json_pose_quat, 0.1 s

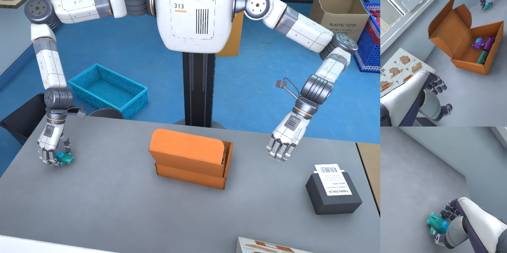R 555 -432 787, 0 0 -100, 97 -24 0, 47, tips 15 16 124, 21 78 126, 4 78 125, -13 78 122, -28 80 110. L 504 327 896, 0 0 -100, -80 61 0, 37, tips 15 -21 124, 21 -73 125, 4 -73 125, -13 -73 122, -27 -76 109. Base. Camera 1093 137 1608, -67 -11 -74, -14 99 -1
{"right": {"position": [0.555, -0.432, 0.787], "rotation": [0.001, -0.786, -0.618, -0.001], "gripper": 0.047, "thumb": [0.015, 0.016, 0.124], "index": [0.021, 0.078, 0.126], "middle": [0.004, 0.078, 0.125], "ring": [-0.013, 0.078, 0.122], "little": [-0.028, 0.080, 0.110]}, "left": {"position": [0.504, 0.327, 0.896], "rotation": [0.001, -0.444, 0.896, -0.001], "gripper": 0.037, "thumb": [0.015, -0.021, 0.124], "index": [0.021, -0.073, 0.125], "middle": [0.004, -0.073, 0.125], "ring": [-0.013, -0.073, 0.122], "little": [-0.027, -0.076, 0.109]}, "base": [0.000, 0.000, 0.000]}

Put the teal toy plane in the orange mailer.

{"right": {"position": [0.555, -0.431, 0.787], "gripper": 0.040, "thumb": [0.015, 0.021, 0.124], "index": [0.021, 0.072, 0.126], "middle": [0.004, 0.073, 0.125], "ring": [-0.013, 0.073, 0.122], "little": [-0.028, 0.077, 0.110]}, "left": {"position": [0.504, 0.328, 0.895], "gripper": 0.036, "thumb": [0.015, -0.022, 0.124], "ring": [-0.012, -0.073, 0.122], "little": [-0.027, -0.075, 0.109]}}
